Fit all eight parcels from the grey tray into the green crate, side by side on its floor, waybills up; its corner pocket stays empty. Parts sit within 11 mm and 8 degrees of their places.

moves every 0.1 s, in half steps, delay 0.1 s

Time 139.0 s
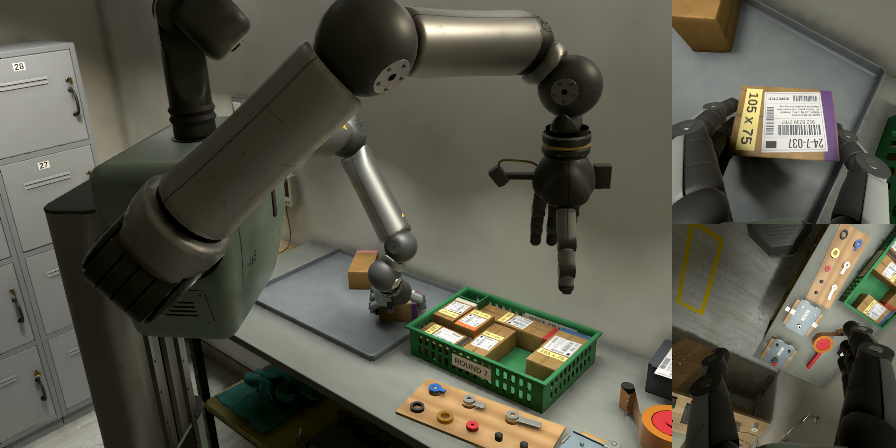C522 R570597451499600499518501598126t500425645i523574647m500574647r477574647e505517410 L527705618518571568597500475101t500561645i523442647m500442647r477443647e499588608

L499482497t500504500i500495500m500495500r500495500
L498468499498500499500t500508500i500491500m500491500r500491500
L497448501489500502500t500513499i500490500m500488500r500487500
L497436503476500507500t500507500i500491500
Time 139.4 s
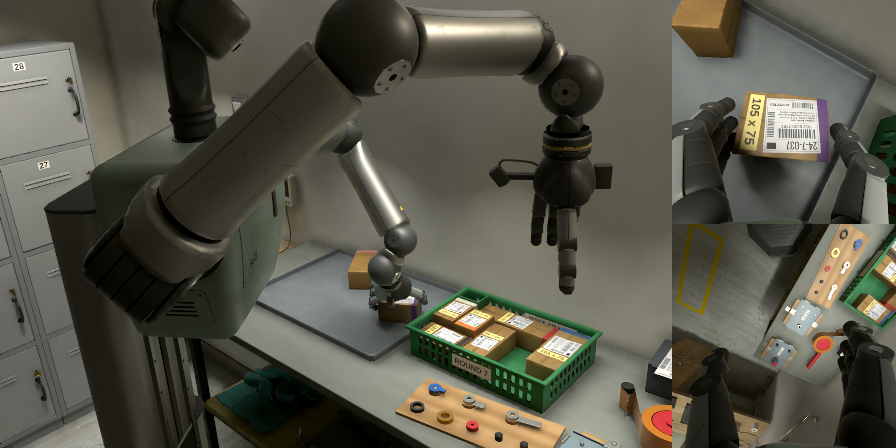C522 R570597451499600499518501598126t500425645i523574647m500574647r477574647e505517410 L527700618518572567597500475113t500566645i523436647m500436647r477436647e496586610

L497448503461500509500t500504500
L499468504449502512500t500501500r500499500
L502482505444502514500
L504490506442502514500
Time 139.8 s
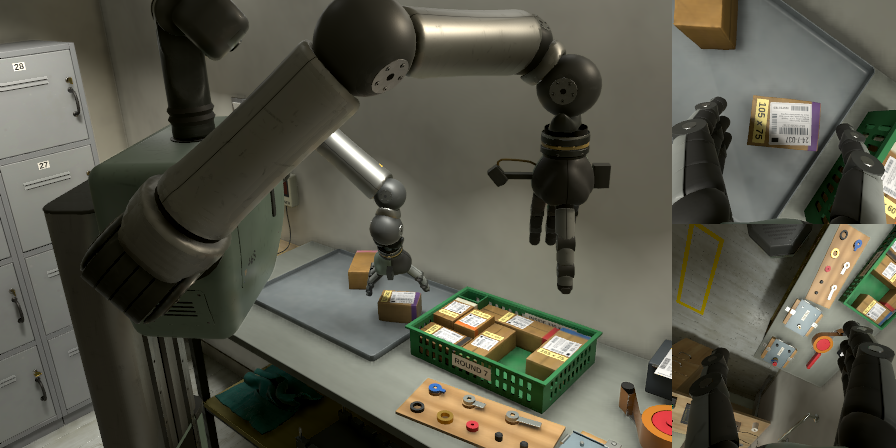C522 R569597451499600499519501598126t500425645i523574647m500574647r477574647e505517409 L527691619511590541597500475126t500572645i523428647m500429647r477428647e473576617

L504498506447500513500
L502504505454500511500
L499510502468500508500
L498512499482500504500
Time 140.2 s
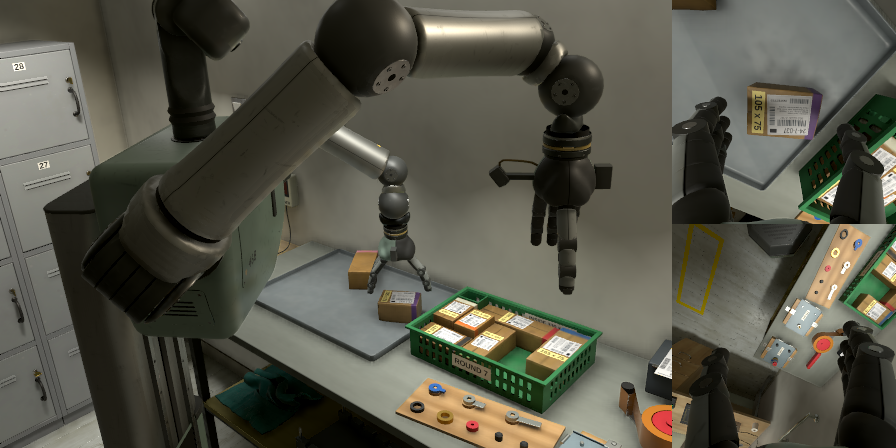C522 R570597451499600499519501598126t500425645i523574647m500574647r477574647e505517410 L528692620502600506597500475126t500573645i523428647m500429647r477428647e467574618

L496508499490500503500
hold
hold
hold
L496510501503504499500t500498500i500501500m500501500r500501500
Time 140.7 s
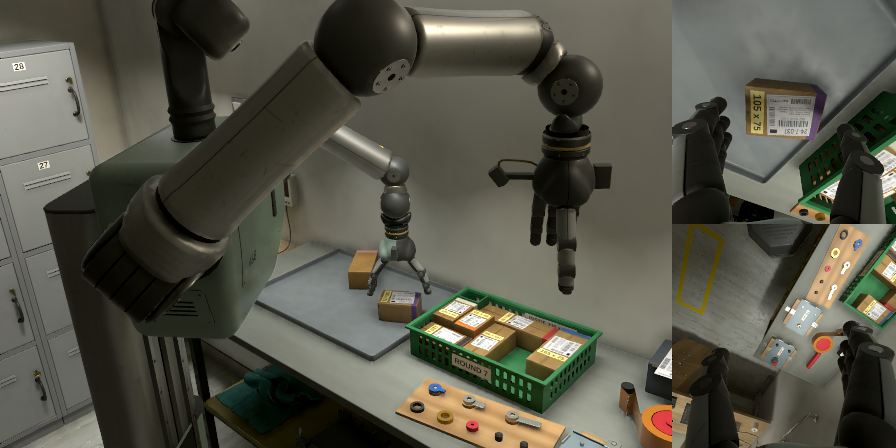C522 R570597451499600499518501598126t500425645i523574647m500574647r477574647e505517409 L527694619500600500597500475126t500573645i523428647m500429647r477428647e469575618

L495522502t500494500i500505500m500504500r500505500
L495528502500504500500m500504500
L498528499500502500500t500496500i500504500m500504500r500504500
L499520497t500497500i500504500m500504500r500504500
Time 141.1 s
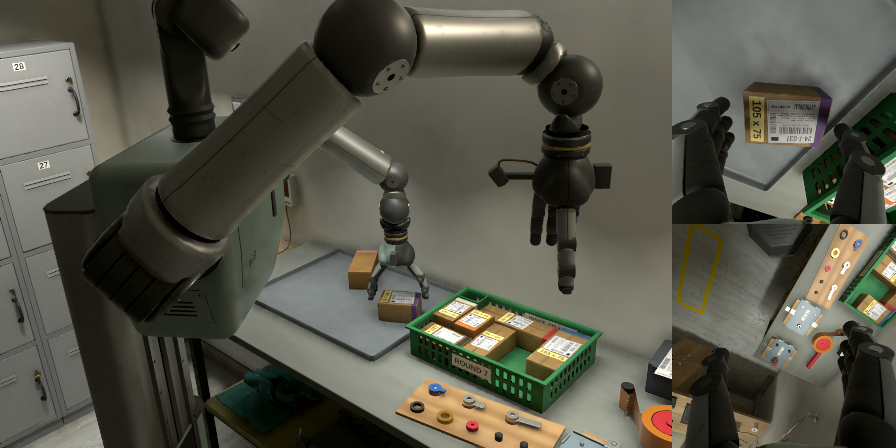C522 R570597451499600499519501598126t500425645i523574647m500574647r477574647e505517410 L527698620500600500596500473118t500569645i523433647m500432647r477433647e471576618

L499510497i500504500m500504500r500504500
L498502499t500498500i500504500m500504500r500504500
L496500499t500497500i500504500m500504500r500504500
Lt500497500i500504500m500504500r500504500
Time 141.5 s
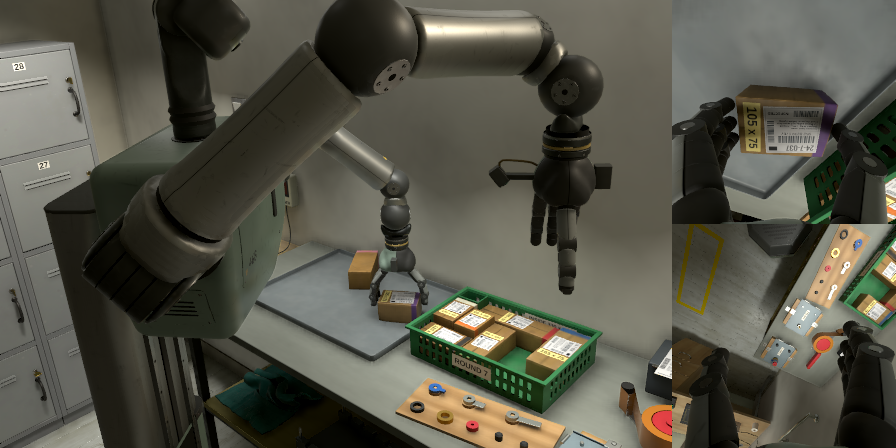C522 R570597451499600499518501598126t500425645i523574647m500574647r477574647e505517409 L527702620500600500596500473111t500566645i523437647m500437647r477437647e474576617

Lt500497500i500504500m500504500r500504500
Lt500497500i500504500m500504500r500504500
Lt500497500i500504500m500504500r500504500
Lt500496500i500504500m500504500r500504500
Lt500501500i500504500m500504500r500499500
Lt500497500i500501500m500501500r500501500
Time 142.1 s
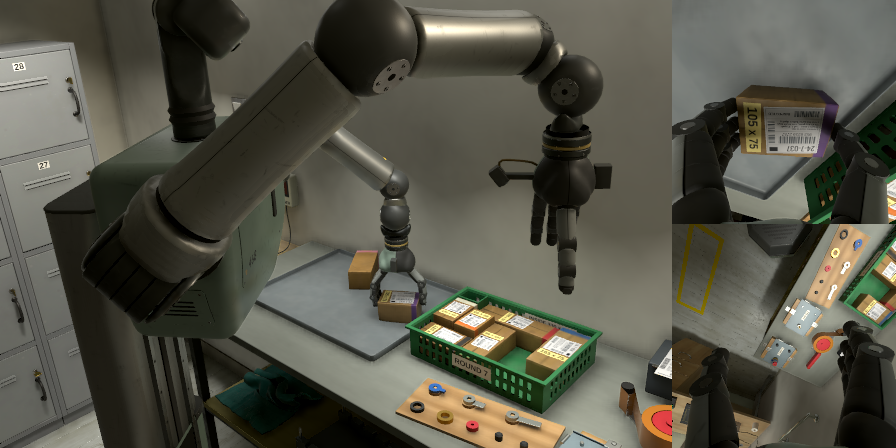C522 R570597451499600499519501598126t500425645i523574647m500574647r477574647e505517409 L527702620500600500596500473101t500562645i523444647m500444647r477443647e474576617

Lt500492501i500502500m500501500r500502500
L498494499t500487502i500504501m500503501r500505501
L498480499m500505501r500505501
L499460497t500487501i500507501m500508501r500508501
L499424496i500508500r500508500e461494503
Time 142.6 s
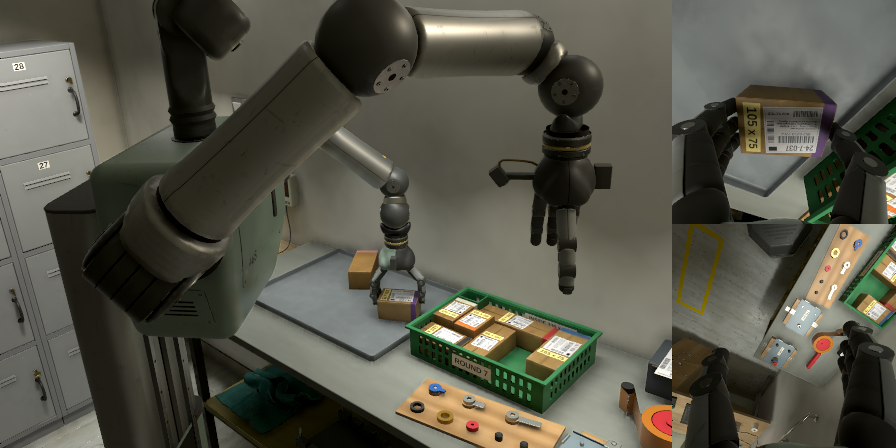C522 R570597451499600499518501598126t500425645i523574647m500574647r477574647e505517409 L527699620500600500596500473098t500559646i523443647m500443647r477443647e473576617

L505396487500496500500t500489500
L526396462500484500500m500507500
L550416437500472500500
L569438418500464500500
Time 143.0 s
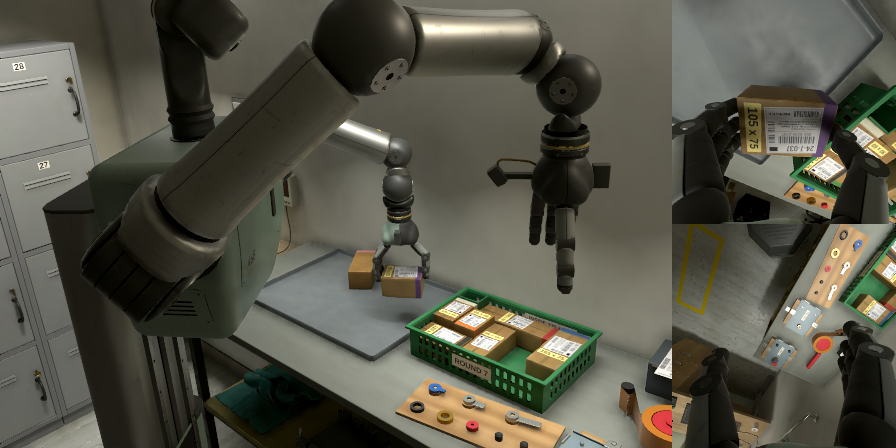C522 R569597451499600499519501598126t500425645i523574647m500574647r477574647e505517409 L531680615501600501598499481097t500560645i523445647m500445647r477445647e465574618

L577458408499460502500
L579474403499458502500
L576484404500458500500
L576490406498458499500
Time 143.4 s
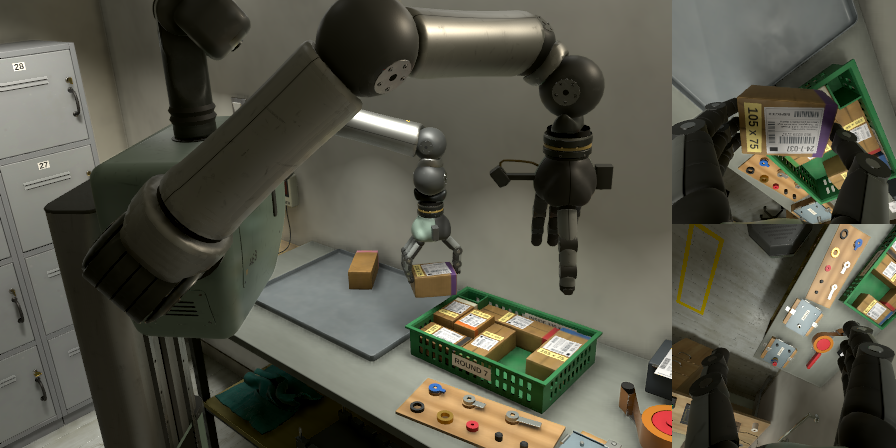C522 R570597451499600499519501598126t500425645i523574647m500574647r477574647e505517410 L548672595500600501599500511097t500560645i523445647m500445647r477445647e480575616

L576496406498458499500
L576504406500458500500e606504452
L579510403500456500500
L577516406500458500500
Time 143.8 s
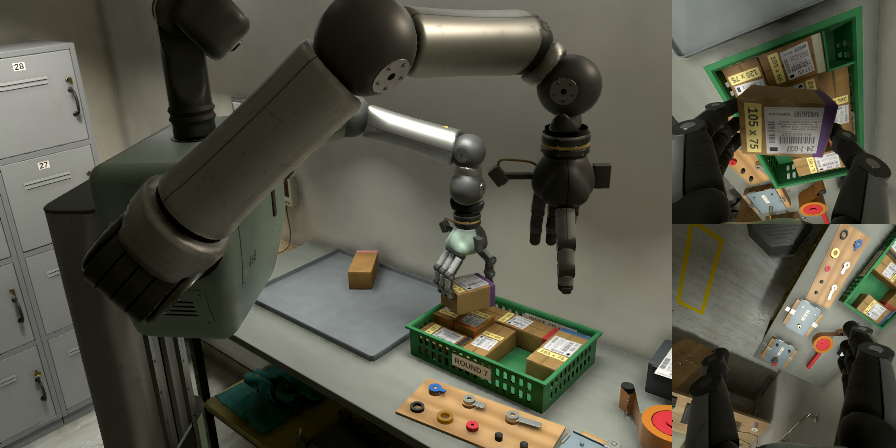C522 R570597451499600499518501598126t500425645i523574647m500574647r477574647e505517409 L566673575500600501591500541097t500560645i523445647m500445647r477445647e502577608

L573526407498458499500
L564534421499464497500
L550540435501472498500
L528536461500482500500
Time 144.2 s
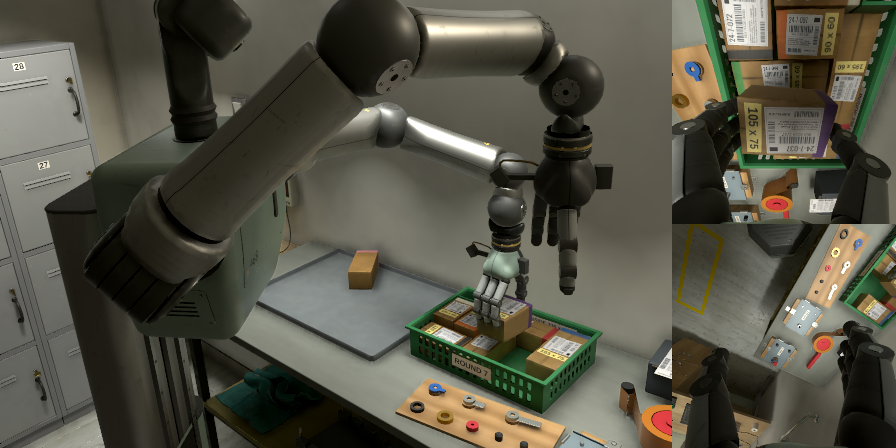C522 R570597450499600499518501598126t500425645i523574647m500574647r477574647e505516409 L582680557500600500575500566097t500560645i523445647m500445647r477445647e521580594

L510524482
L499512496501498498500
hold
hold
